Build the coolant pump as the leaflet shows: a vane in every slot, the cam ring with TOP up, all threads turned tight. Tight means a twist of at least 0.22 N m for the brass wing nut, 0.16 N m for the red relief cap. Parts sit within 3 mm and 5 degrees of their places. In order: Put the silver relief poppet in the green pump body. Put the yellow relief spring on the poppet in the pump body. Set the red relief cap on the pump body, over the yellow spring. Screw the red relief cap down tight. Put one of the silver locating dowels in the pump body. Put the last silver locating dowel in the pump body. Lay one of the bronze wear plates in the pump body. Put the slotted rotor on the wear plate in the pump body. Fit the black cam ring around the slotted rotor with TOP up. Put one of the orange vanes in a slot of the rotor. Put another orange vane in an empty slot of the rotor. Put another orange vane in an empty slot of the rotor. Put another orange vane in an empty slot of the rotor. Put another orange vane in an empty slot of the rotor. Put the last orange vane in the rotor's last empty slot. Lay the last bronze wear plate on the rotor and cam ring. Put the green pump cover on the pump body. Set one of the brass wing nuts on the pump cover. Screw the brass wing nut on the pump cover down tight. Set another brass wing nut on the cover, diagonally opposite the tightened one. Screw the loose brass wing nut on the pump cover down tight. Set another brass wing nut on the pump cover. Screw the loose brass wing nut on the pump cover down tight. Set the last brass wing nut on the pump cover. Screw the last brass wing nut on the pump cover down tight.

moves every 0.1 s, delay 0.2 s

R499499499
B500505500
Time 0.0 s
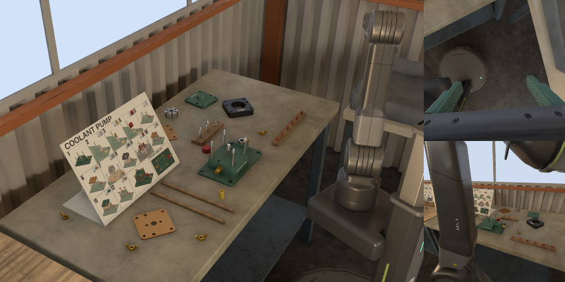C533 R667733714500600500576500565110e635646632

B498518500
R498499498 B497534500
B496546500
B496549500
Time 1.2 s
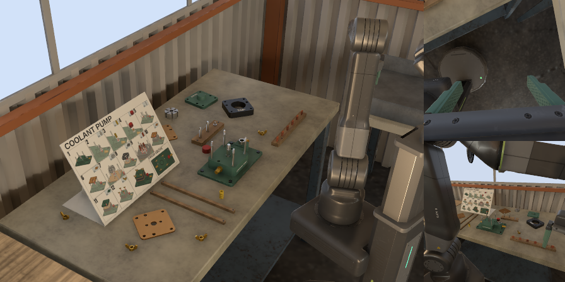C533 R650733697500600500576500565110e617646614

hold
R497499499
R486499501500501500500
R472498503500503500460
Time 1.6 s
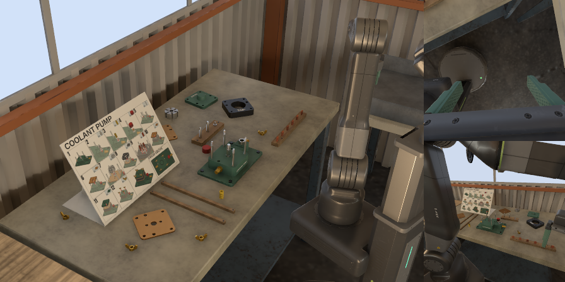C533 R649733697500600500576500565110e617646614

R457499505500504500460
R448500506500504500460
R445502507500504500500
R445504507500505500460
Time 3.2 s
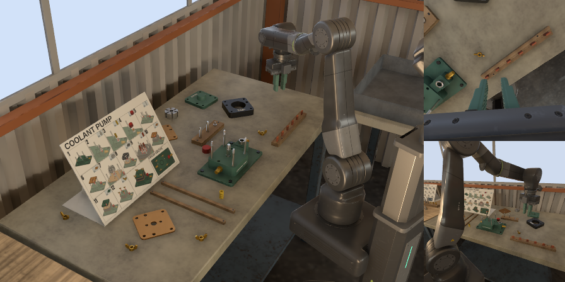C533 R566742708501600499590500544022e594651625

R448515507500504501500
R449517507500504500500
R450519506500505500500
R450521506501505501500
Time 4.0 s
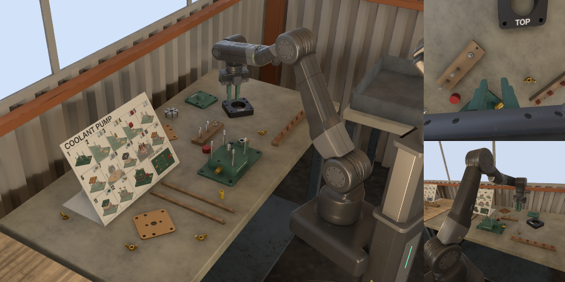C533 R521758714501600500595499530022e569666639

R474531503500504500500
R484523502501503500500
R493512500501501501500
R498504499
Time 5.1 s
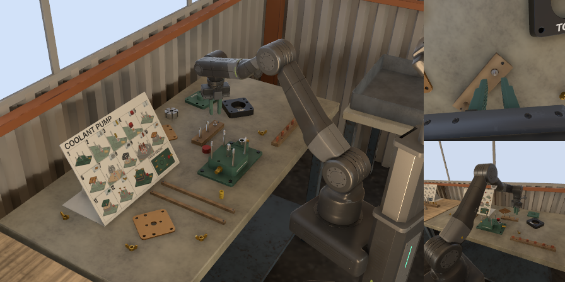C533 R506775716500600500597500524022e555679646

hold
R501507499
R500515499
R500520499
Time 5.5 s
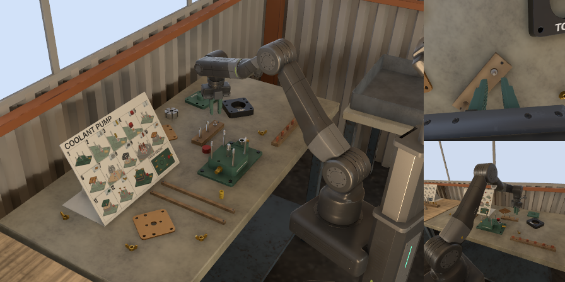C533 R506774716500600500597500524022e555678646

R500521499
R501518498
R501513499
R501506499
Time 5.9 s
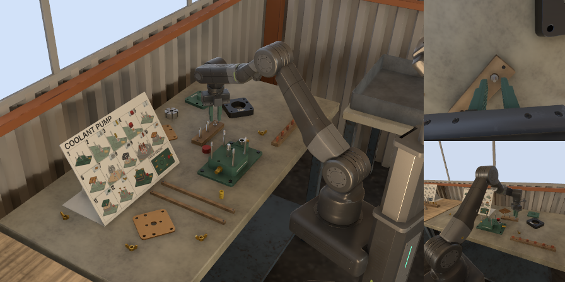C533 R506783715500600500597500524022e554681648

hold
hold
R501499499500500500478
hold
hold
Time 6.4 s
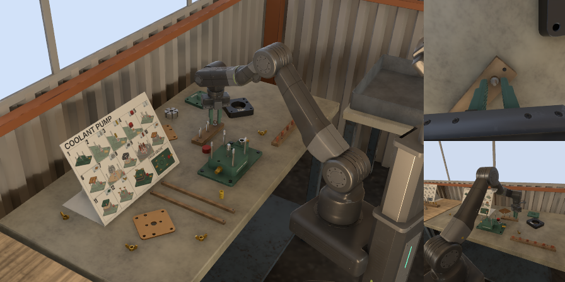C533 R506786715500600500597500524022e553683648

hold
hold
hold
R501494500
R501483499
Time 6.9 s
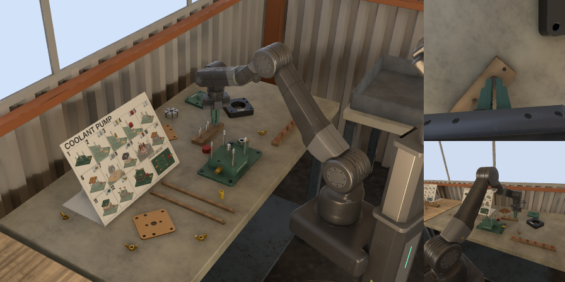C533 R506786715500600500597500524006e553683648

R504473494500496500500
R509468484500489500500
R515469474500484500500
R519473466500481500500
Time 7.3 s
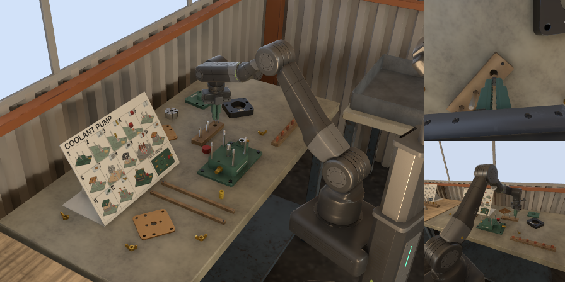C533 R507778714500600500596500528006e555679646

R522480462500480500500
R523485459500481500500
R524488458499481499500
R525491457499480499500
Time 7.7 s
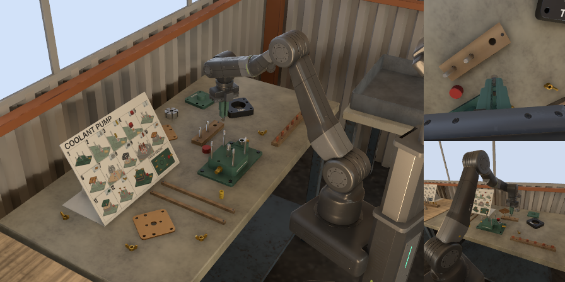C533 R516768699500600501584500554006e563666635

R525495457500480500500
R525498457500481500500
R522502463499483500500
R516506472499487500500
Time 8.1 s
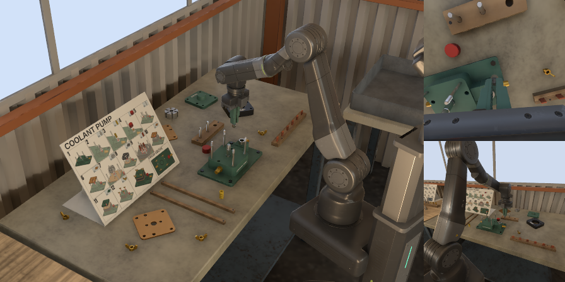C533 R526765681500600501565500576006e574656622

R510506483500492499500
R505502492
R501500498500499500500
hold
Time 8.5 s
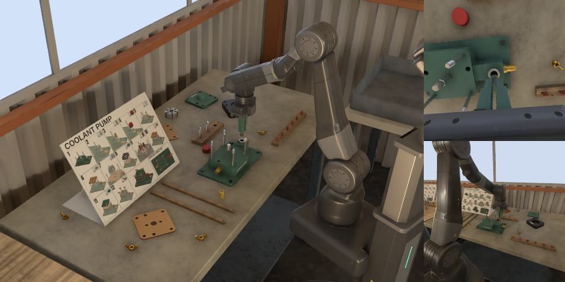C533 R532767671501600500552499586006e579652615

hold
R501506500
R502514500500500501500
R502515500
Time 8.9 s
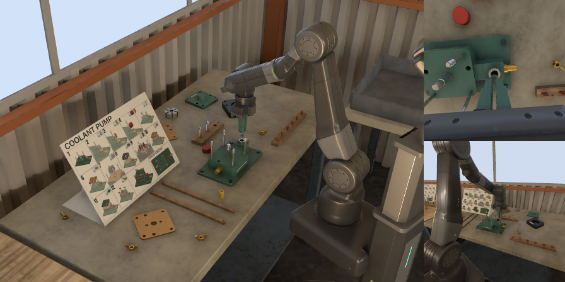C533 R532767671500600500551500586006e579652615

R501513500
R500512499
R501513500
R501508500
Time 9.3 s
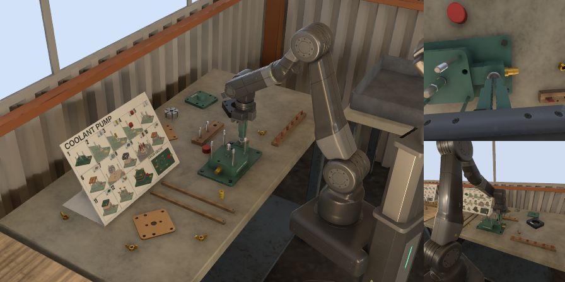C533 R532774671500600500551500586006e577653617

hold
R501499499
hold
R501499499500500500512
hold
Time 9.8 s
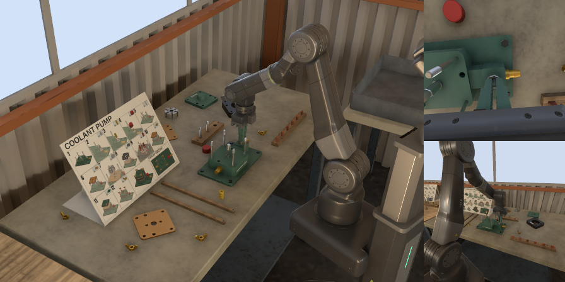C533 R532777671500600500551500586006e575654619

hold
hold
R500498499
R500487497
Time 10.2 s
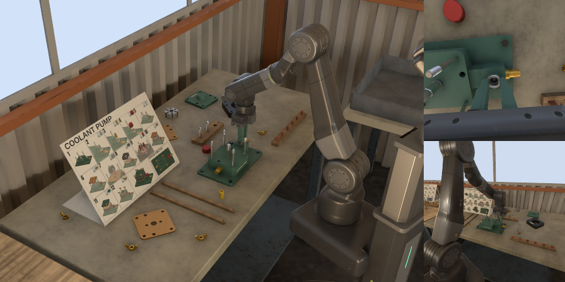C533 R532777671500600500551500586018e575654619

R499474492500501500512
R496465482
R492463471500501500500
R488467461
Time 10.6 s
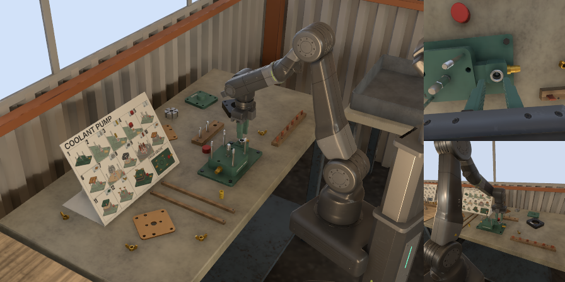C533 R532770668500600500552500585030e578653616

R487475455500501500500
R486483452
R486490450499501500500
R485496449499501500500
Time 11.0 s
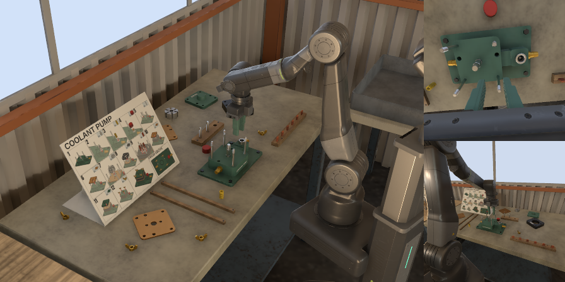C533 R527757652500600501553500585030e587648604

R485502448
R485508449499501500500
R485514450
R486521453499501500500
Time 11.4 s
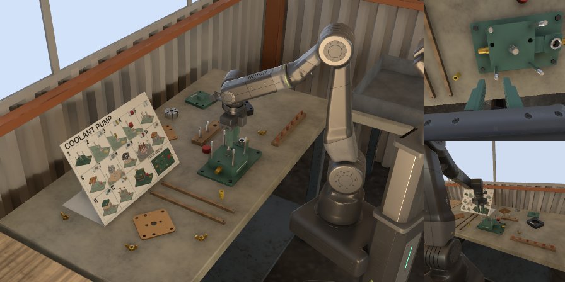C533 R520756630500600501554499584030e590646597

R487527456500501500500
R489534462
R491539469499501500500
R494535479
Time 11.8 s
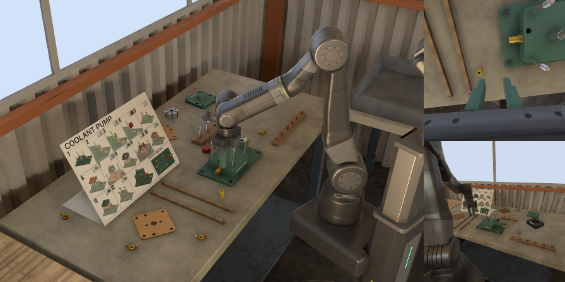C533 R514765610501600501555499583030e584647592

R498527489
R500514496
R501505499
hold
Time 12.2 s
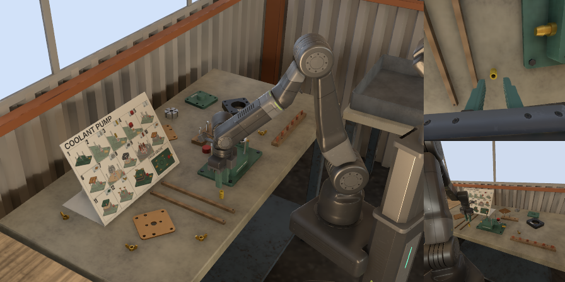C533 R512779602501600500556499583030e573651589

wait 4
R501500501
hold
hold
hold
R501508500
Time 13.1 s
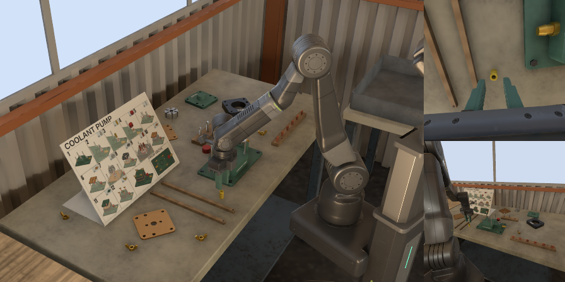C533 R512779602501600500556500583030e572652589

R500516500
R500517500
R501514500
hold
R501502500
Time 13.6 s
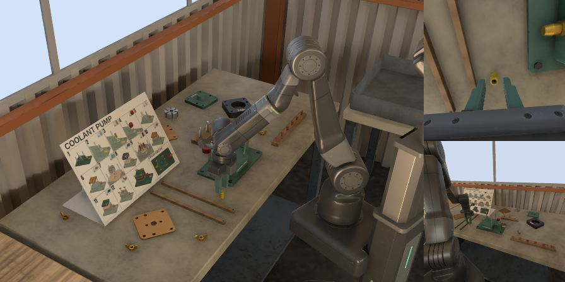C533 R512785602501600500556500583030e568654589

hold
R501500500500501501470
hold
R501499501500500500500
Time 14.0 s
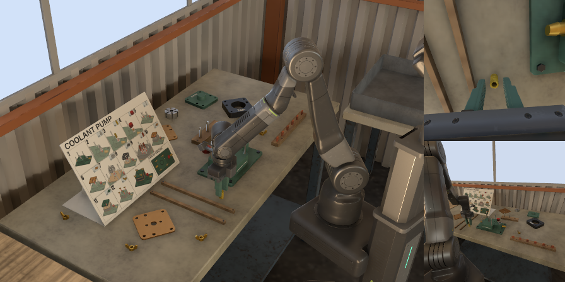C533 R512787602500600500556500583030e566654589

hold
hold
hold
R501492501
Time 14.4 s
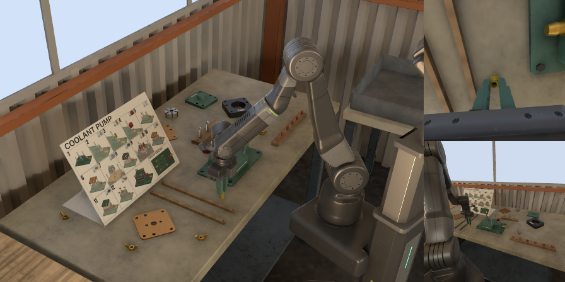C533 R512787602500600500556500583014e566654589

R502479503
R504465508500499500500
R505454513
R507451520
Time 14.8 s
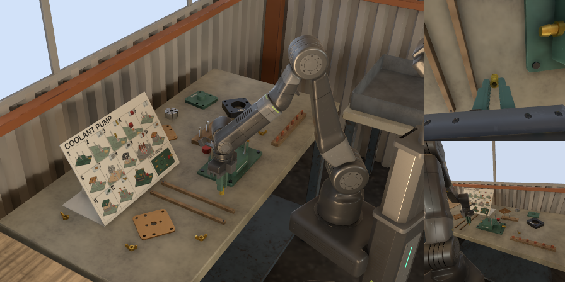C533 R512781603500600500556500583014e569653589

R509453528500499500500
R512460536
R513467543
R514476548501499499500
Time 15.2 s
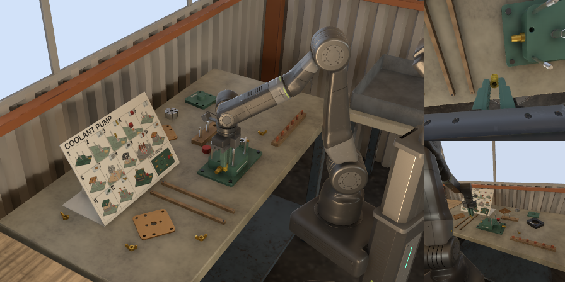C533 R515761613500600499555501584014e585647592

R516484551
R516492553501499500500
R517500553500499500500
R517507553
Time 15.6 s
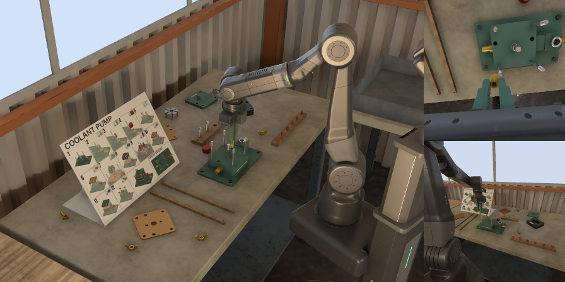C533 R521752633500600500554500584014e592646596

R516513553501499500500
R515519551
R515525547501499500500
R512527539
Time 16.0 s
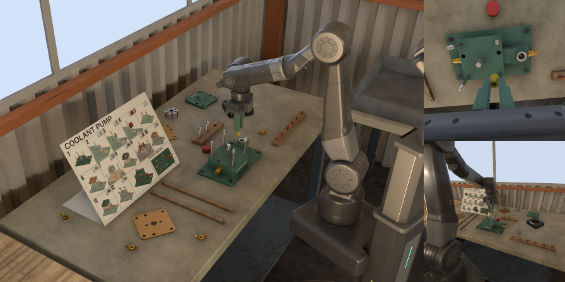C533 R528755656500600499553501585014e588647603

R509526527501499499500
R505519514
R502508505
R501501500
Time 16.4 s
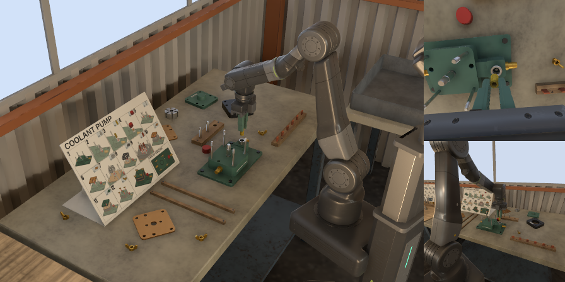C533 R532766670501600500552500586014e581651614

hold
hold
hold
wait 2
R500500499
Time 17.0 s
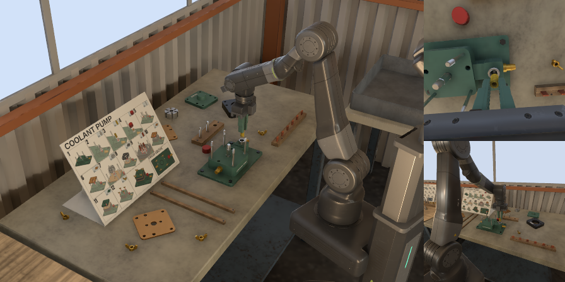C533 R532767671501600500552500586014e580652615

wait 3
R501505499500500501500
R502511499
R502512499499500501500
R501510500
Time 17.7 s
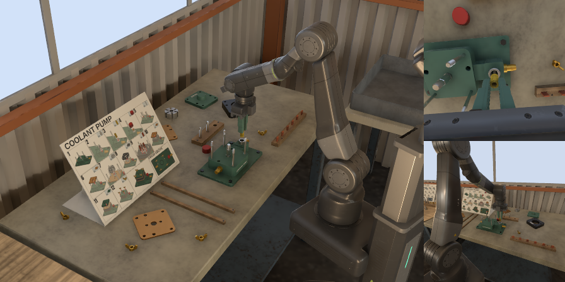C533 R532768671500600500552500586014e579652615

R501510500
R501511499
R501511499
R501509499
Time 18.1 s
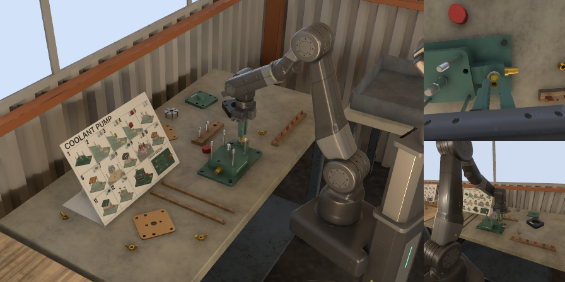C533 R532773671499600499552501586014e577653617

R501505500
hold
hold
hold
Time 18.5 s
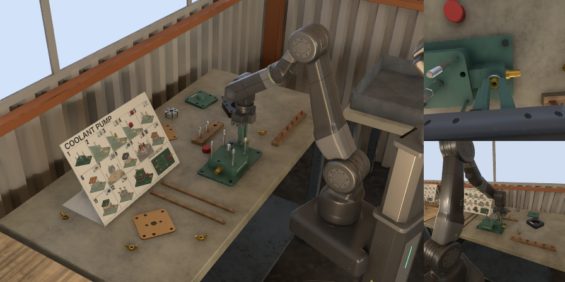C533 R532777671499600499552501586014e575654619

R501499499500500500512
hold
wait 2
R500500500
hold
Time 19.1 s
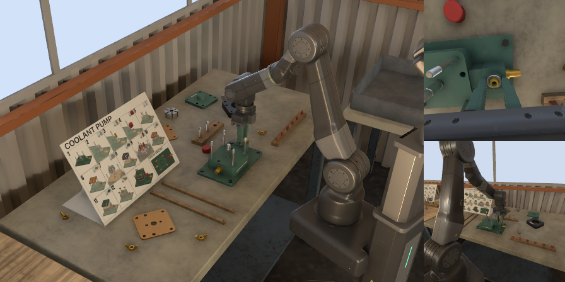C533 R532777671499600499552501586026e575654619

R500493500
R499482499501501500500
R494471500501503500525
R487462500500506500500
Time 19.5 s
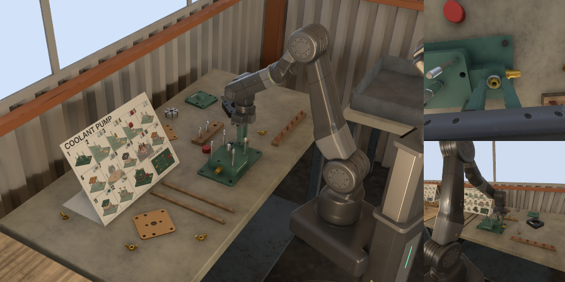C533 R532776671499600499552501586026e575654619

R478462501500507500500
R468469502500508500500
R460483503500508500500
R455500504500507500500
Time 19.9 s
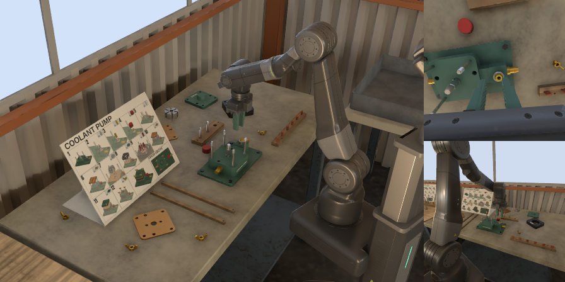C533 R527762671499600500558500582026e579652614

R458516503500507500500
R464529502500508500500
R473537502500508500500
R481541502500507500500
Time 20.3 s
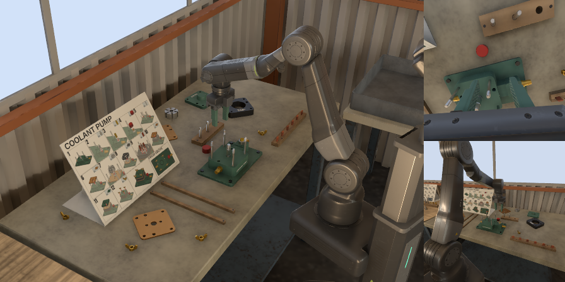C533 R508760673500600500567500575051e568657618

R488538501500506501500
R494529500500504501500
R498517499500503501500
R500507499
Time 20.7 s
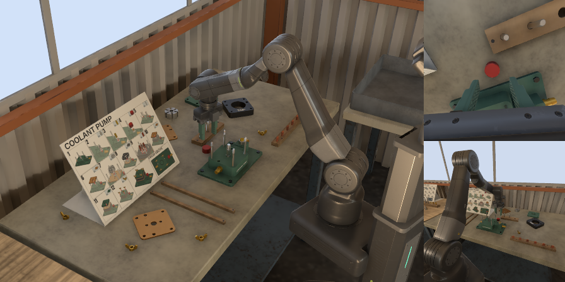C533 R499777673501600500574500567051e556666623

hold
R502499500
hold
hold
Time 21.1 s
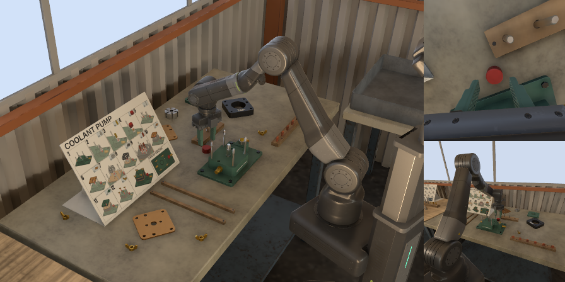C533 R498782673500600500576500565051e554668624

R501507500
R500514499
R500517499
R501515499
R501513500
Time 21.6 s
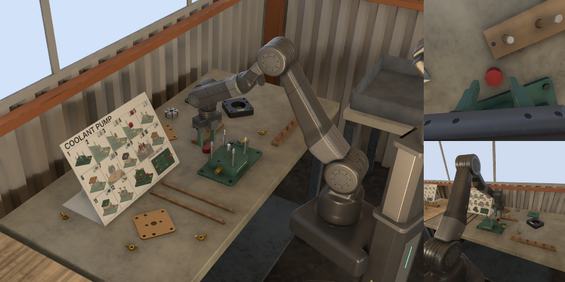C533 R498785673500600500576500565051e552669625

R501512500
R501507500
hold
hold
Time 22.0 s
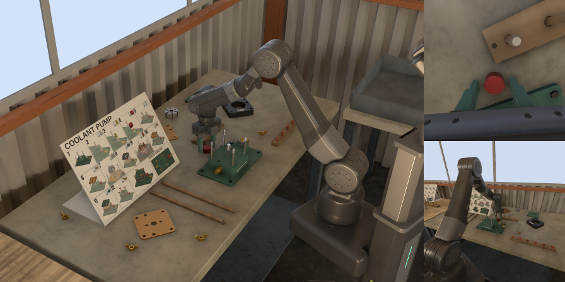C533 R498791673500600500576500565051e549671626

R501499500500500500460
R501499500500500500460
R501499499500500500460
R501499499
R501499500501500500466
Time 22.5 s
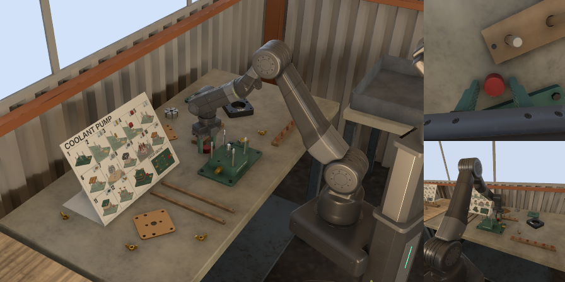C533 R498792673500600500576500565051e549672626

hold
R502492499500498500500
R503480499500494500500
R506466500500489500500
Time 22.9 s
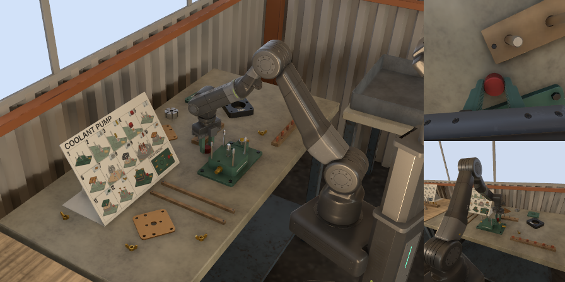C533 R498792673500600500576500565033e549672626

R509456499500485500500
R514451499500482500500
R519451498500481500500
R526455498499481500500
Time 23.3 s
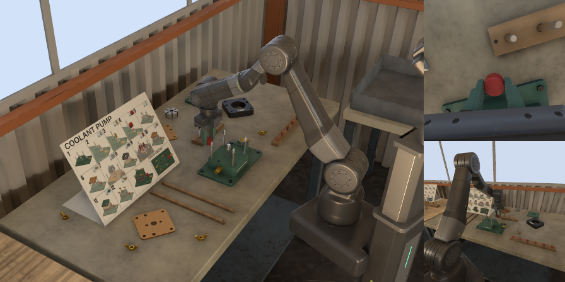C533 R500779673500600500565500576033e556666623

R533461497499481499500
R541472497500481499500
R546487496500481500500
R545506496500482500500
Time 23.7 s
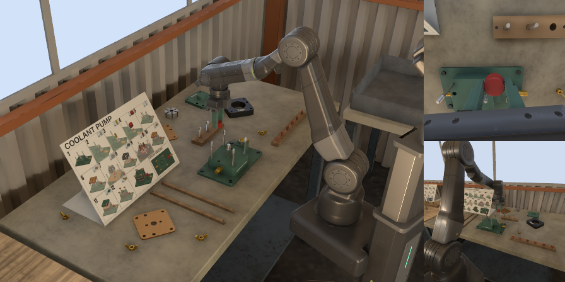C533 R510760672500600500541500591033e570656617

R538524497500482499500
R526532498500484499500
R515530499500487500500
R507520499500492500500
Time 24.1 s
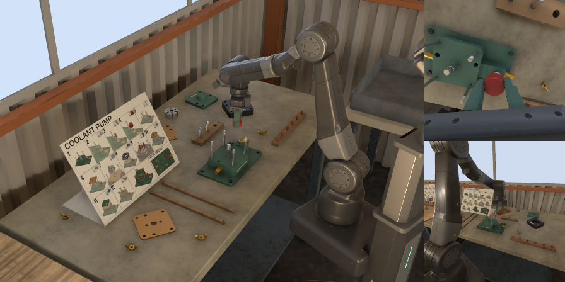C533 R528761671500600500515500599033e580651614

hold
R501501499501499500500
hold
hold
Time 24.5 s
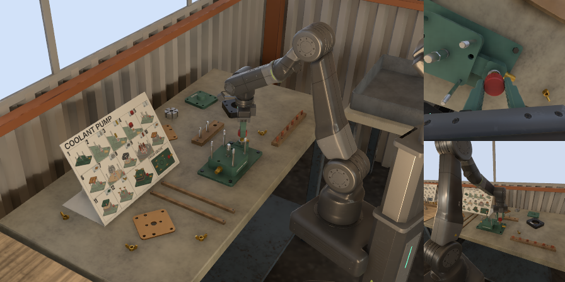C533 R532771671501600500502500600033e578653616

R500506500
R500513500
R500514499
R500510499
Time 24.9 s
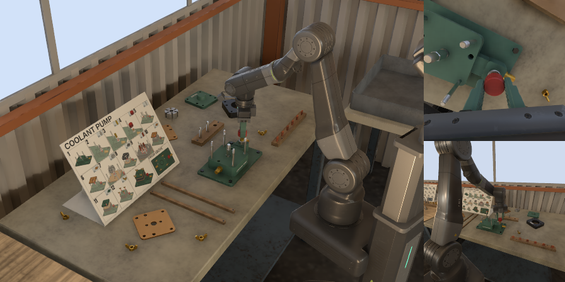C533 R532771671500600500502500600033e578653617

R501508499
R501507500
R501504500500500501500
hold
